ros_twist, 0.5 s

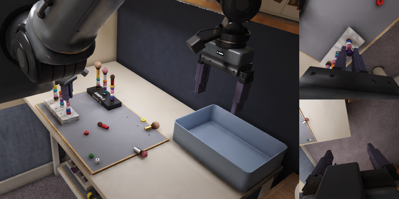R 344 -409 485, 0 0 -100, 0 -100 0, 94. L 320 353 128, 0 0 -100, -87 -50 0, 19. Base. Camera -151 -746 792, 57 66 -49, 78 -62 7

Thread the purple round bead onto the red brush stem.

right_twist: {linear: {x: 0.000, y: 0.000, z: 0.000}, angular: {x: 0.00, y: 0.00, z: 0.00}}
right_gripper: {position: 0.094}
left_twist: {linear: {x: 0.000, y: 0.001, z: -0.026}, angular: {x: 0.00, y: 0.00, z: 0.00}}
left_gripper: {position: 0.038}
cmd_vel: {linear: {x: 0.000, y: 0.000}, angular: {z: 0.000}}
